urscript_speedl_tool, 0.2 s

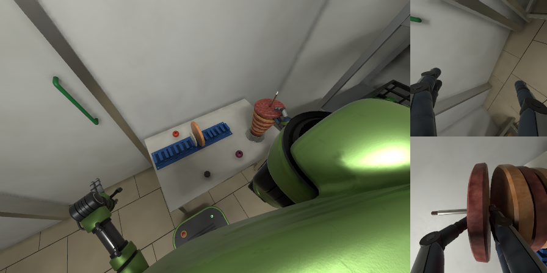R 425 602 600, -33 -1 95, 2 100 1, 27, tips 0 -17 140, 12 27 158, -12 27 158. L -509 739 159, -55 64 55, 45 77 -45, 126, tips 0 75 145, 12 -74 147, -12 -74 147. Base. Head -29 56. Camera 922, 0 83 56, 100 0 0

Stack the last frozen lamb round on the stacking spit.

speedl(in_tool([-0.001, 0.006, -0.126, 0.00, 0.00, 0.00]), a=5) # right
rq_move(208) # right
set_thumb([0.000, 0.000, 0.000]) # right
set_index([0.000, 0.000, 0.000]) # right
set_middle([0.000, 0.000, 0.000]) # right
speedl(in_tool([0.000, 0.000, 0.000, 0.00, 0.00, 0.00]), a=5) # left
rq_move(0) # left
set_thumb([0.000, 0.000, 0.000]) # left
set_index([0.000, 0.000, 0.000]) # left
set_middle([0.000, 0.000, 0.000]) # left
set_base([0.000, 0.000, 0.00])
set_head([0.00, 0.00])
